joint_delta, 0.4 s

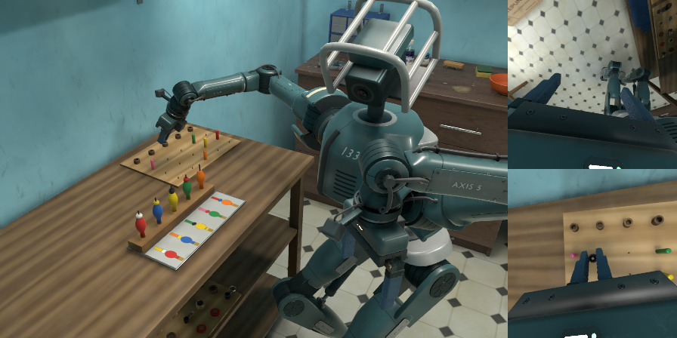R joints 107 85 -104 99 -114 76 60, 468 -557 104, 37 -35 -86, -69 -72 0, 15. L joints 25 126 1 117 133 -98 23, 270 379 281, 0 0 -100, 0 -100 0, 110. Torso joints 245. Base. Camera 611 828 822, -27 -80 -53, -94 33 -2

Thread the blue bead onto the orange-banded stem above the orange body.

R509508551689514605603485 B500500500
